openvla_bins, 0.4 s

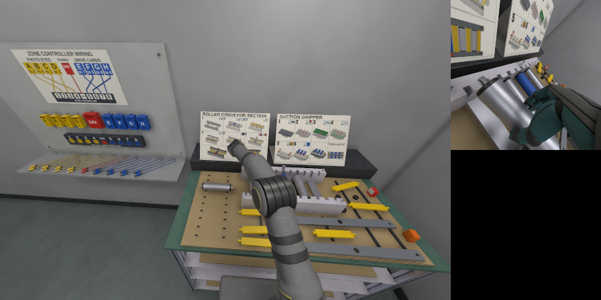R 151 130 775, 0 80 60, 100 -5 6, 36, tips 11 14 104, 17 62 106, 3 63 106. Base. Camera 714, 0 -80 -60

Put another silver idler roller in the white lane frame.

139 142 143 129 143 140 67 129 128 129 128 128 128 128 128 128 128 128 128
